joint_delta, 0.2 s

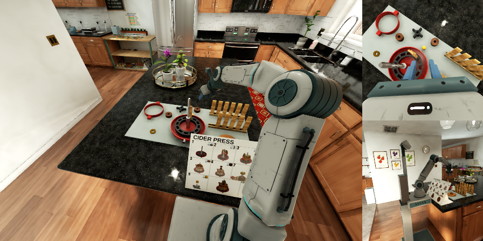R joints 15 30 35 88 -5 38 -25, 683 158 272, 41 32 -85, 64 -77 1, 34. Torso joints 613. Base. Head 11 44. Camera 4 165 714, 71 14 -69, 19 -98 0

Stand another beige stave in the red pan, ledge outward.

R421446391537466466696500 B500500500
